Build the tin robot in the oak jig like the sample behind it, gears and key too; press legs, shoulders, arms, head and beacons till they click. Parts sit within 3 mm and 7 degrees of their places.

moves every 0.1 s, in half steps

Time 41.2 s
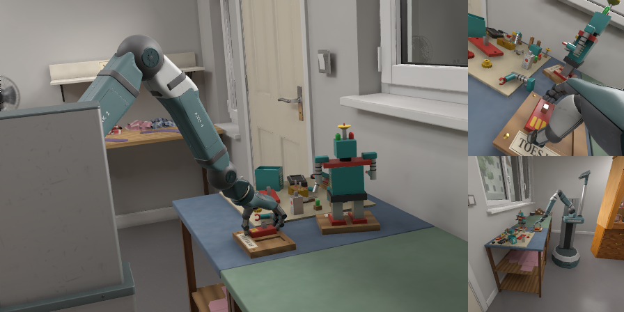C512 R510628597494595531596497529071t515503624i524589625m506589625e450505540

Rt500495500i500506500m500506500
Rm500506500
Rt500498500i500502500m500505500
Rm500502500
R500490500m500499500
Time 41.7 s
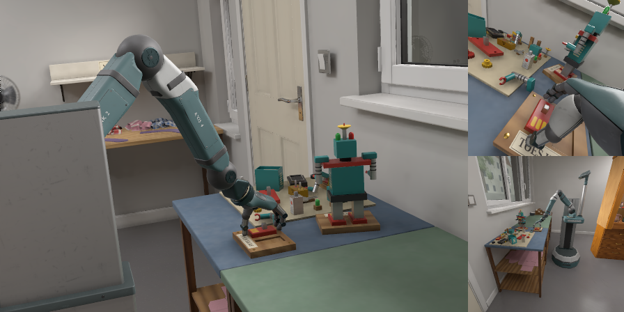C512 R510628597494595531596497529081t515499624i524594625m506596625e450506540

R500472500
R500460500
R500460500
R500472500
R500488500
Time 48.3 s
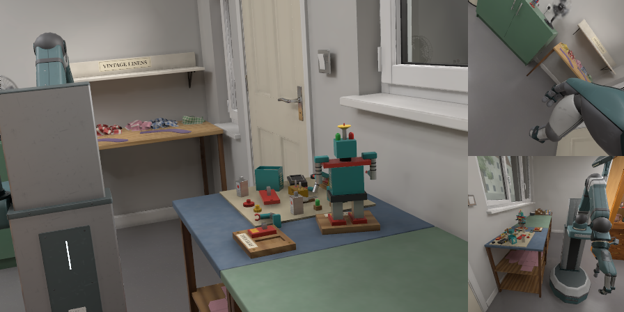C512 R333600790507600502474500596056t515512624i524582625m506582626e354496691

B551500501
B546500500
B541500500
B535500500
B529500500
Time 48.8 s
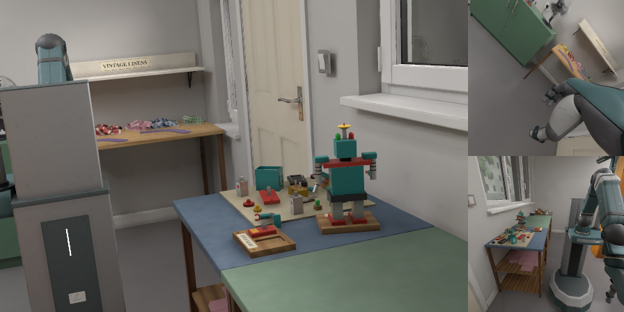C512 R326600813507600502473500596056t515512624i524582625m506582626e347496714

B524500500
B518500500
B511500500
hold
B501500497
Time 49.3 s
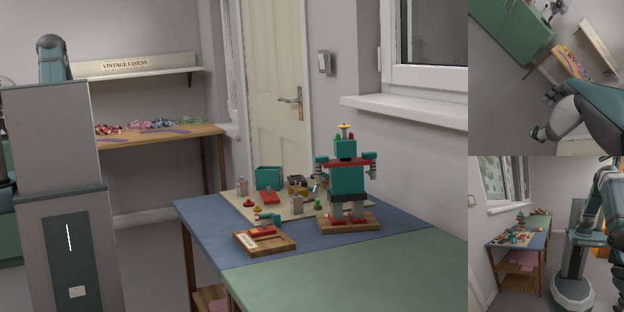C512 R324600821507600502473500596056t515511624i524582625m506582626e344496722

B500500491
B500500484
B500500477
B500500470
R502500501 B500500463
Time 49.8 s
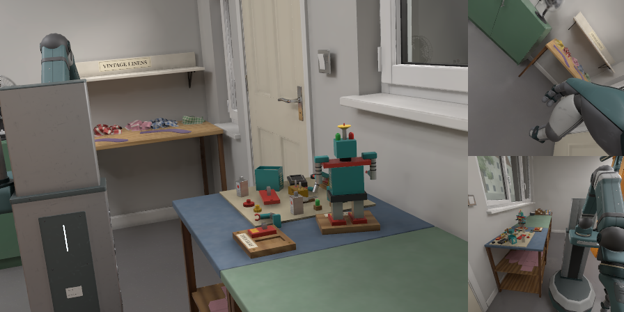C512 R335600823507600502480500598056t515512624i524582625m506582626e349496723

B500500458
B500500452
B500500447
B500500441
B500500436
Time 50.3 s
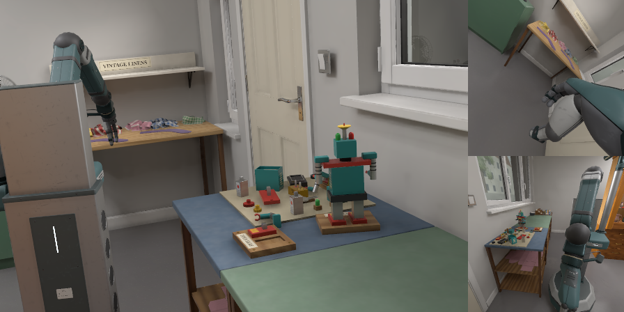C512 R366600824507600500499500600056t515511624i524582625m506582626e361496723

R503500499 B500500432
B500500429
B500500425
B500500422
B500500419
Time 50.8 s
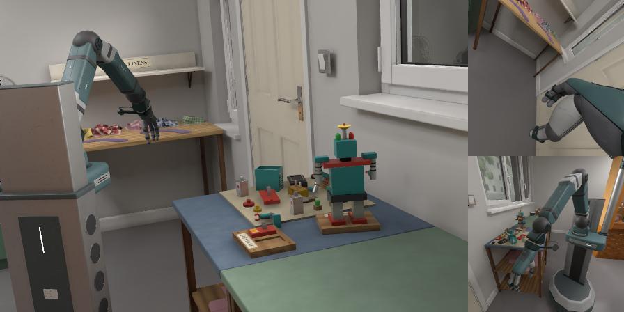C512 R411600815507600498526500596056t515511624i524582625m506582626e378496720

B500500418
B500500417
B500500416
B500500416
B500500416
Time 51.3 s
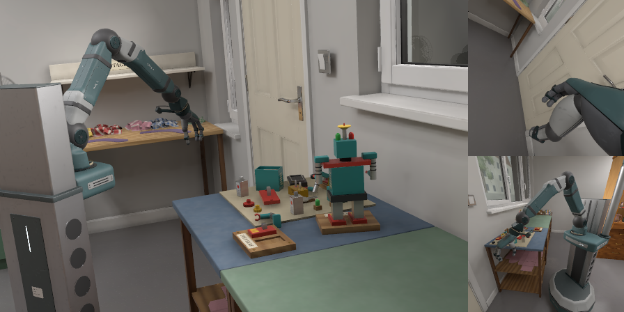C512 R457600791506600496555500583056t515511624i524582625m506582626e396496711

B500500417
B500500419
B500500421
B500500424
B500500427
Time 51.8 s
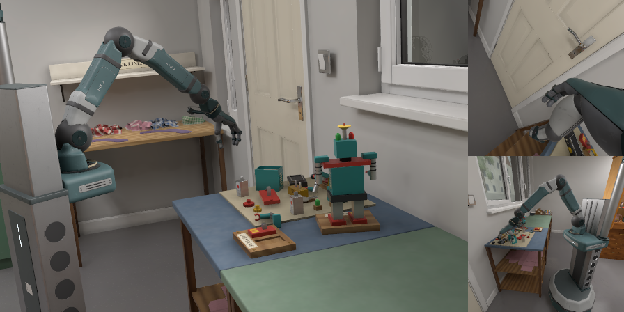C512 R492600755504600495578500563056t515511624i524582625m506582626e409496697

B500500431
B500500435
B500500440
B500500445
R500500500 B500500451
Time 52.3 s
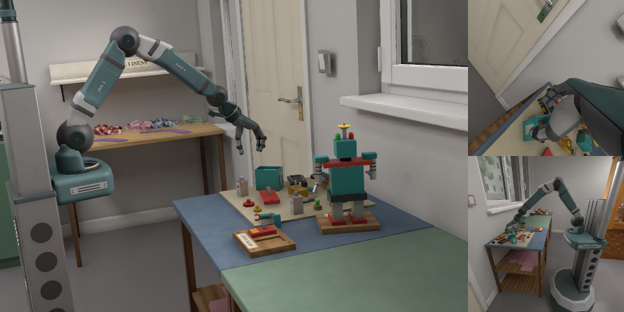C512 R510600720503600494591500542056t515511624i524582625m506582626e416496683

B500500456
B500500462
R500500500 B500500469
B500500476
B500500482
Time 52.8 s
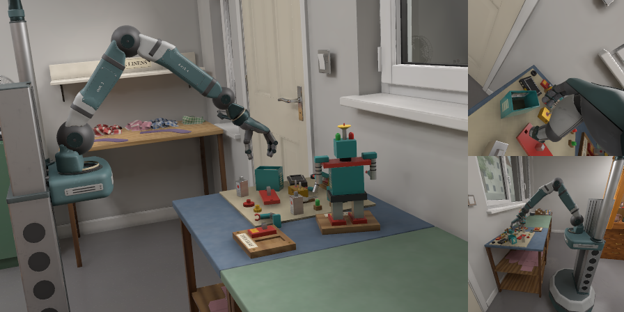C512 R517600699502600493595500530056t515511624i524582625m506582626e419496675

R499500502 B500500489
B501500495
B508500499
B520500501
R504502501 B527500501
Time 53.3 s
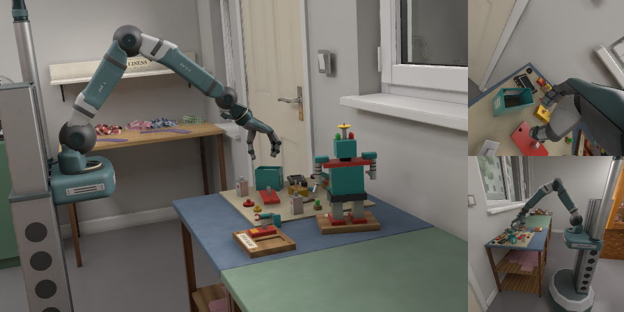C512 R521599697502600494596499528056t515511624i524582625m506582626e423496675

B521500501
hold
hold
hold
hold
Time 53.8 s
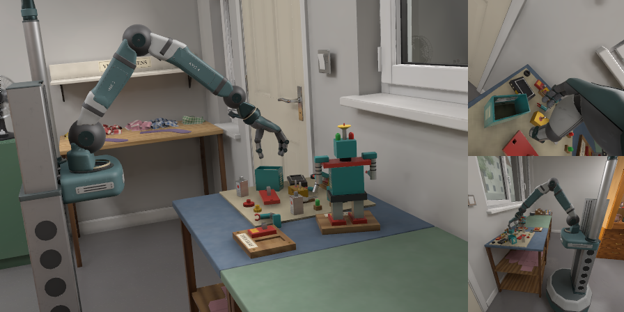C512 R526599699502600494596500528056t515511624i524582625m506582626e428496677

hold
hold
hold
hold
R526508509
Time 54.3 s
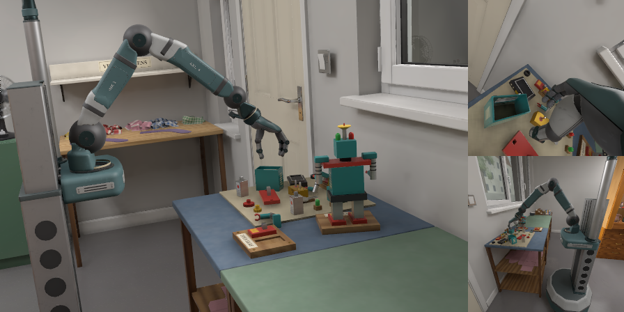C512 R526600699502600493596500528056t515511624i524582625m506582626e428496677

R553516518
R576526524500498500500
R584528527
R587526530
R587526530501498498500
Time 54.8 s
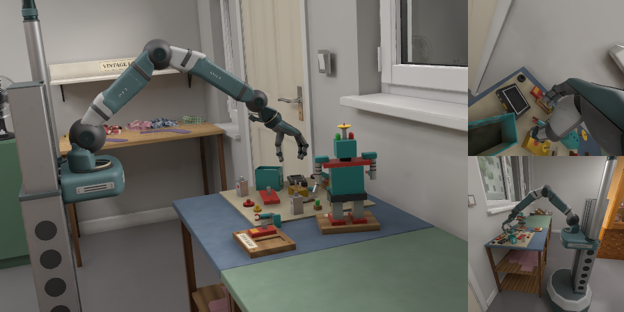C512 R546606705501600494596500529056t515511624i524582625m506582626e443510681

R587528530
R587528530
R585528529
R580524525
R564518521
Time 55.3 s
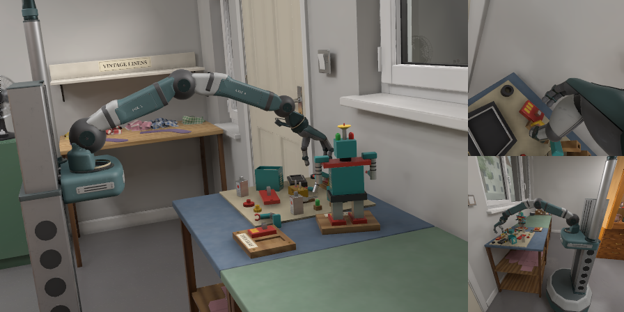C512 R569613713501600494595501530056t515511624i524582625m506582626e458537685

R544514514
R521508508
hold
R502498501500498500500
hold
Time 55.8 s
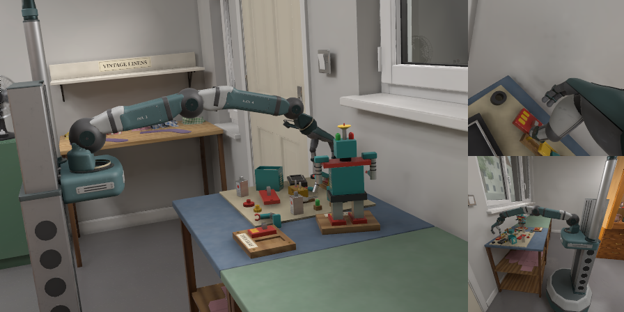C512 R575615715502600494595500530056t515511624i524582625m506582626e462550686

R500500500500500500500
hold
hold
R500524500498498499500
R498548499498496499500
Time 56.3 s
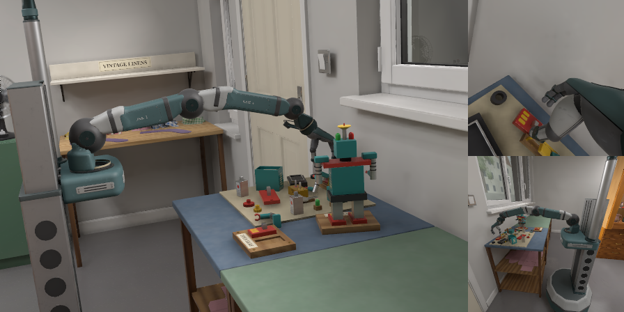C512 R575617715502600494595500531056t515511624i524582625m506582626e462550686

R498558499497496500500
R498552499
R497540500498498499500
R500528500
R500516500
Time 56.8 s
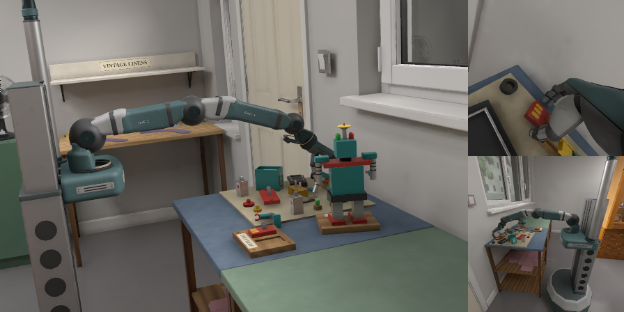C512 R574629715503600492594500533056t515511624i524582625m506582626e463556686

hold
hold
hold
Rt500506500i500495500m500495500
R500500500
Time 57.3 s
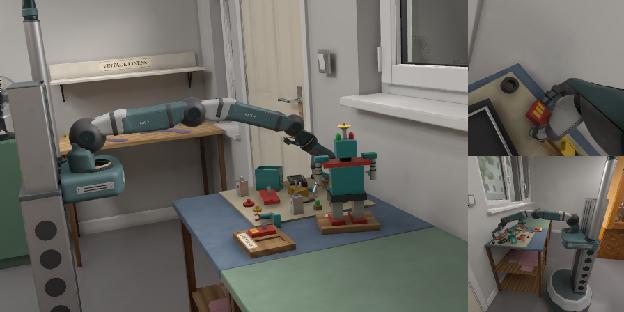C512 R574630715503600492594500533051t515514624i524580625m506580626e463557686

Rt500506500i500495500m500495500
Rt500504500i500495500m500494500
Rt500504500i500495500m500495500
Ri500495500m500494500
Rt500504500i500495500m500494500
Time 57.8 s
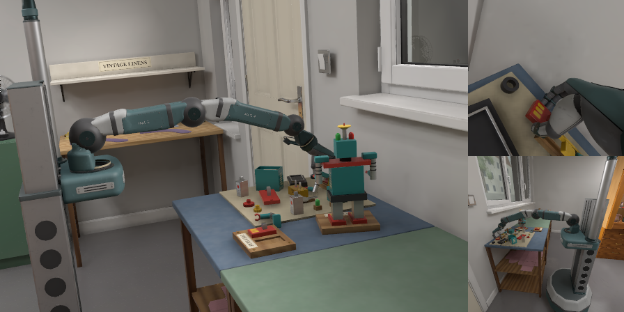C512 R574630715503600492594500533038t515519624i524572625m506572626e463557686

Rt500499500i500495500m500497500
Rt500504500i500499500m500498499
Rt500511498i500497499m500496498
Rt501517496i499495498m500494497
Ri499494499m500493498
R500496500t501516497i499492499m499491498
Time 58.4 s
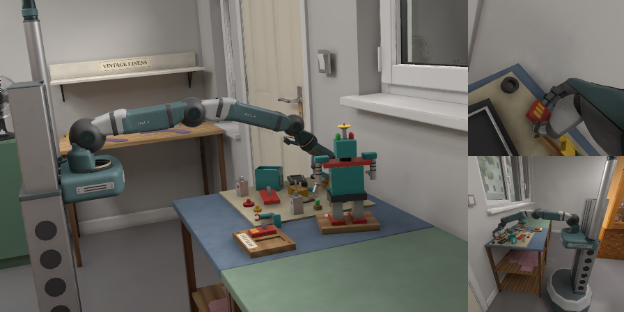C512 R574630715503600492594500533035t515521624i524571625m507571625e463557686

R500474500
R500450500i499491498
R496426495
R492412484500502500500
R477420459500506500500
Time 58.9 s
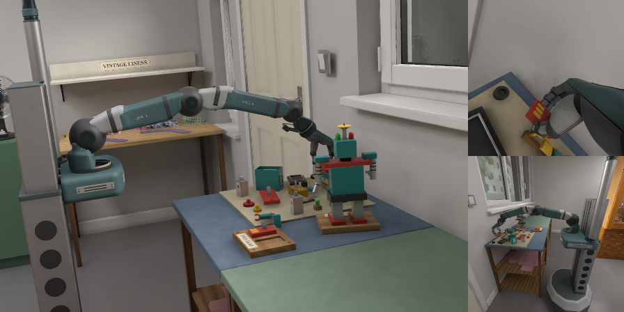C512 R574615713503600492594500533035t515520624i523570625m506570626e461545685

R462440436500508500500
R452462419500510500500
R449478412499510502500
R448486411499512502500
R447488409499512502500
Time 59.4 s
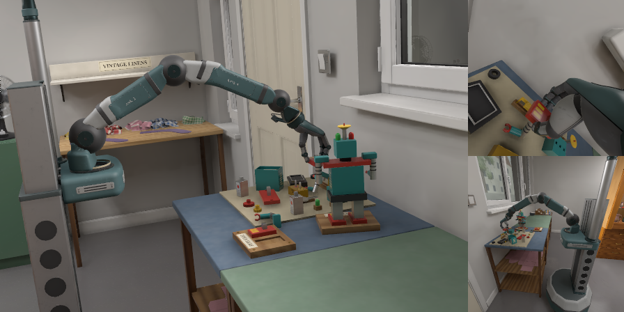C512 R561605693503600492597499524035t515520624i523570625m506570626e451519676

R447488409499512502500
R449486410499514502500
R450486408499514502500
R448486407499514502500
R448486407499514502500
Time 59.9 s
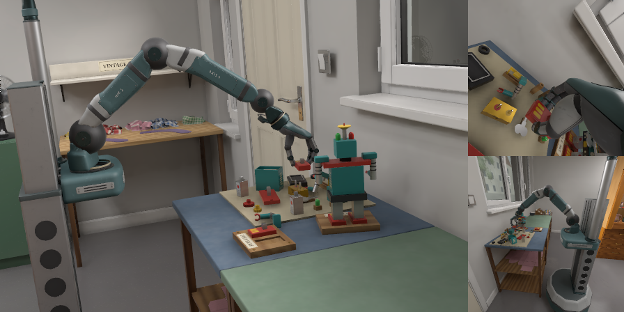C512 R547601668501600491599500511035t515520624i523570625m506570626e441506667

R448486407499516502500
R448486407499516502500
R448486407499516502500
R448486407499516502500
R448486407499518502500
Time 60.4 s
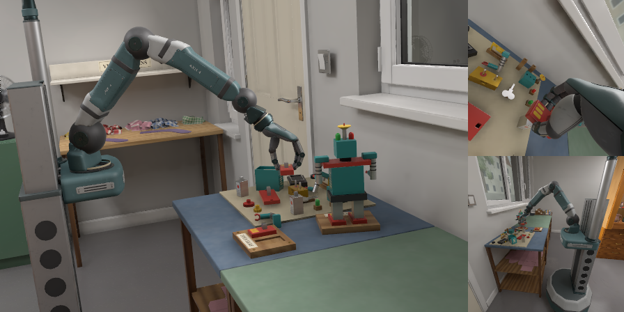C512 R533597644500600490600500496035t515520624i523570625m506570626e431498659

R449486410500518500500
R451488414500516500500
R461490431499512502500
R474492450499508502500
R485496472
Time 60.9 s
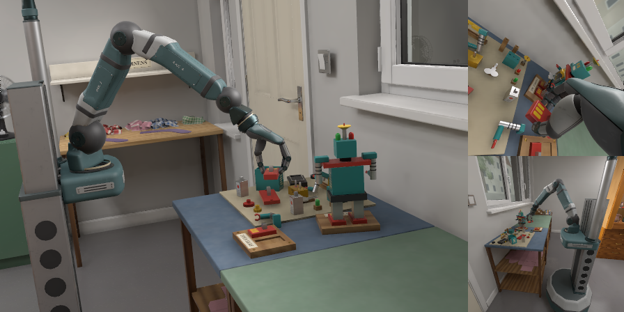C512 R522594625498599490598500483035t515520624i523570625m506570626e423494654

R495498489500502500500
hold
hold
hold
hold
B496500500
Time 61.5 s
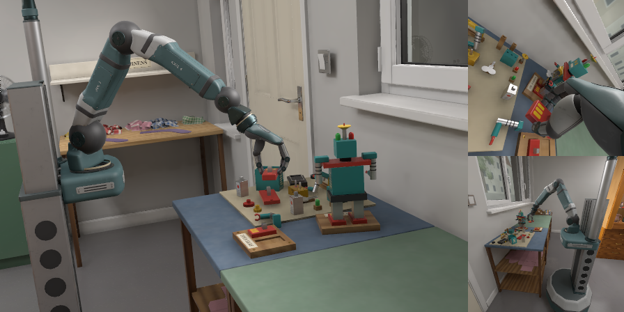C512 R521594623498599490598500482035t515520624i523570625m506570626e423493653

B486500500
B477500500
B476500500
B486500500
B497500503
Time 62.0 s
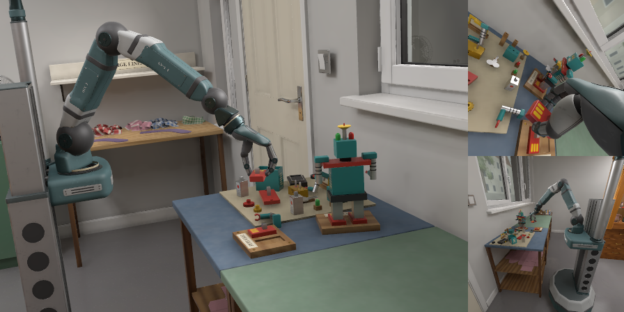C512 R512594621498599490598500482035t515520624i523570625m506570626e414493650

B501500509
B501500517
B500500524
R499500502 B500500530
B500500537
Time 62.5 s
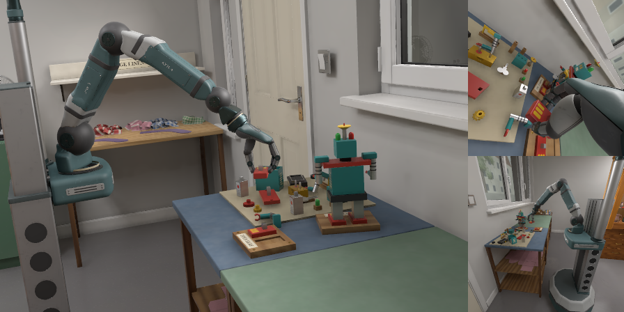C512 R515594632498599490599500489035t515520624i523570625m506570626e415493655

B500500543
B500500549
B500500554
R501500501 B500500560
B500500564
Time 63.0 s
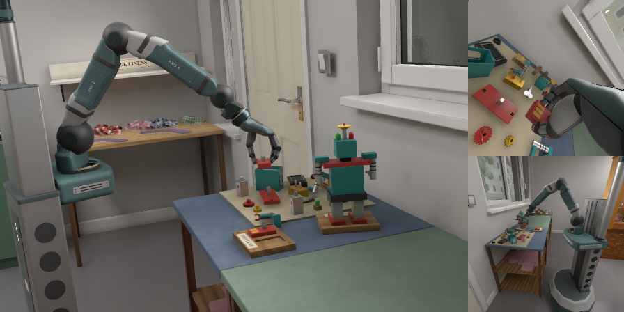C512 R518594663500599490600500508035t515520624i523570625m506570626e415493666

B500500569
B500500572
B500500576
R498498501t500517496m500492497 B500500579
B500500581
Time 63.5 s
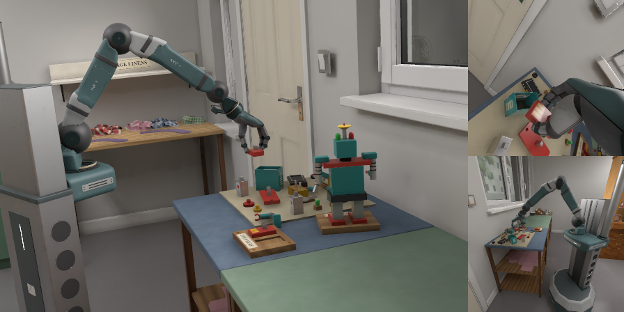C512 R511594707503599490594500535035t515520624i523570625m506570626e411493681

B500500582
B500500584
B500500584
B500500584
B500500583
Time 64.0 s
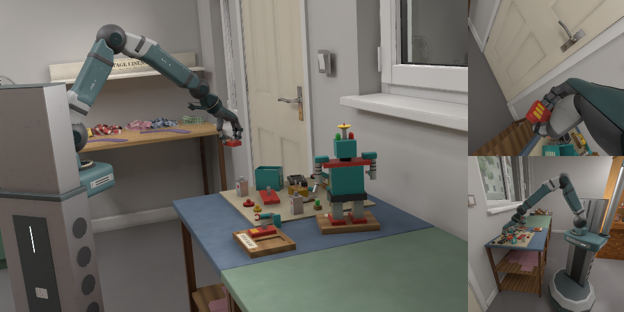C512 R488594752506599492578500563035t515521624i523570625m506570625e402493697

B500500582
B500500580
B500500578
B500500575
B500500571
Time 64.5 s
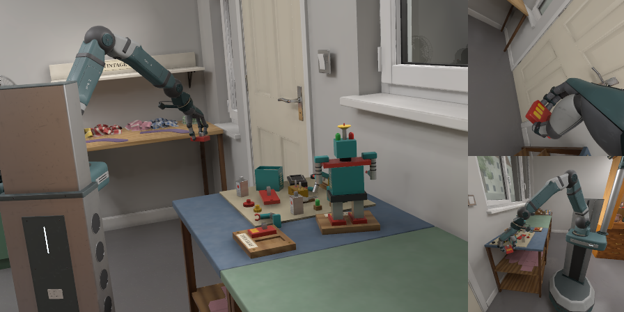C512 R455594787508599494556500583035t515521624i523570625m506570625e389493708

B500500566
R500500500 B500500561
B500500557
B500500552
R500500500 B500500545
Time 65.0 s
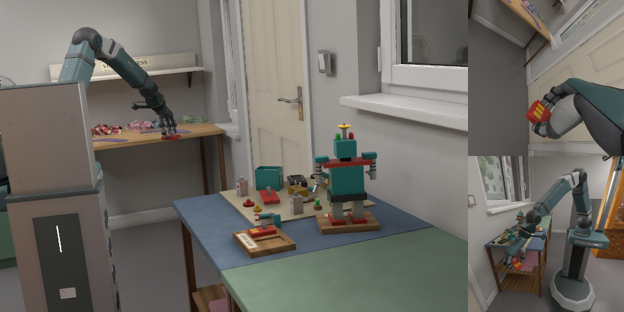C512 R423594806509599496535500594035t515521624i523570625m506570625e377493714

B500500539
B500500533
R500500500 B500500527
B500500520
B500500512
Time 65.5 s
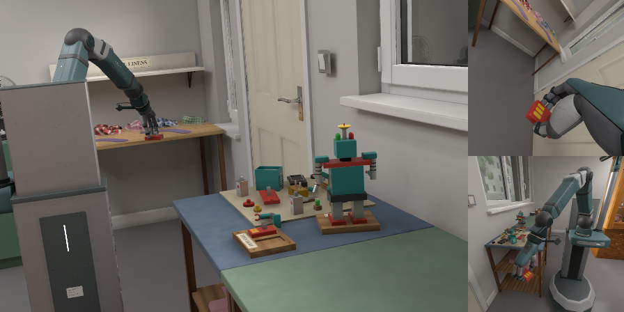C512 R406594812510599497524500597035t515521624i523570625m506570625e370493716

R503500499t502516497 B500500505
B498500501
B493500500
B486500500
B479500499
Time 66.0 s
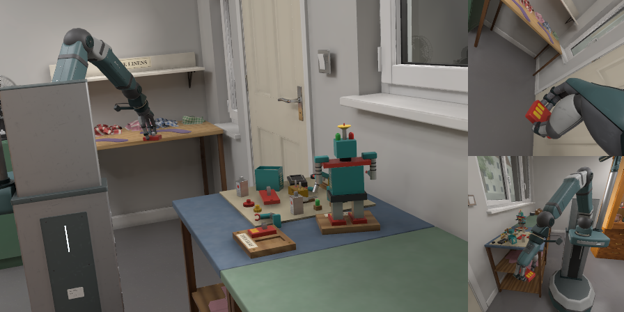C512 R405595810510599497523501597035t515520624i523570625m506570625e371493714

B473500499
B467500499
B461500500
B456500500
B452500500
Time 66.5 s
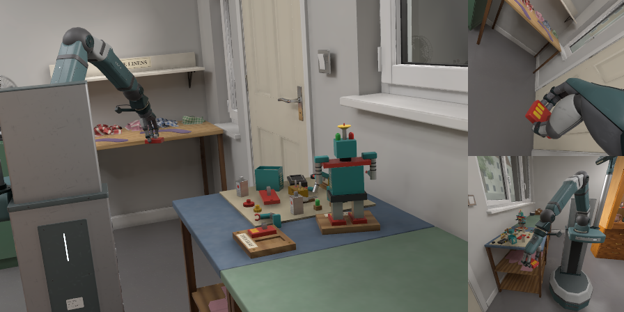C512 R410594792510599497523500597035t515520624i523570625m506570625e376493695

B447500499
B442500499
B438500500
B435500500
B433500499
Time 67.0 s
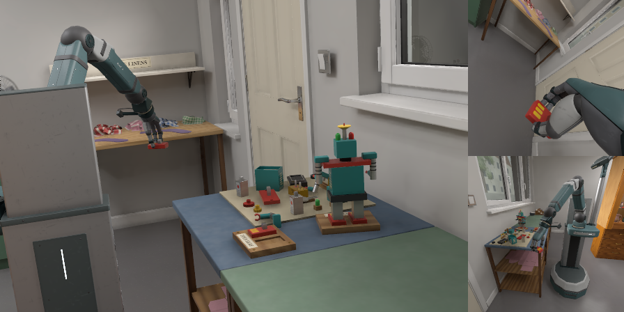C512 R419594760510599497523500597035t515520624i523570625m506570625e384493664

B431500499
B429500500
B428500500
B427500499
B427500499
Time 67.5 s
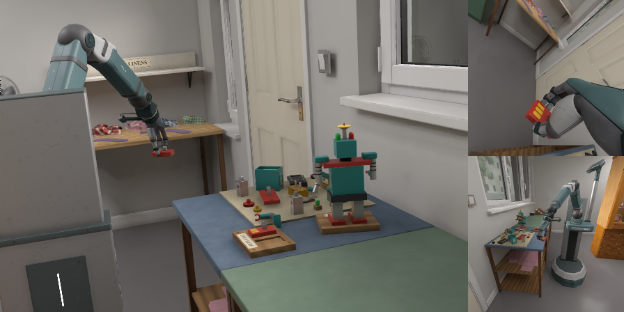C512 R429594722510599497524500597035t515520624i523570625m506570625e393493626

B428500499
B429500500
B431500500
B433500500
B436500499
